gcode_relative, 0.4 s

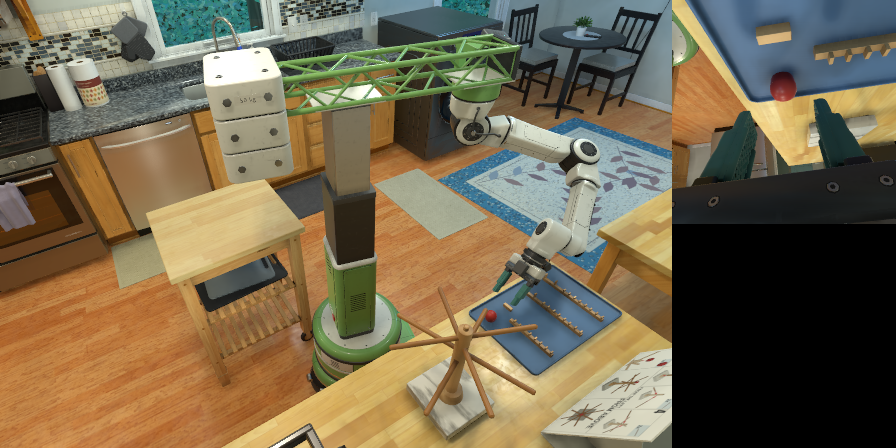R 287 -409 85, -60 -19 -78, 31 -95 0, 56. Base. Camera -385 -1072 1053, 18 76 -63, 96 -26 -5

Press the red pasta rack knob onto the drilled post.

G91 G1 X-14.6 Y-4.3 Z-17.3
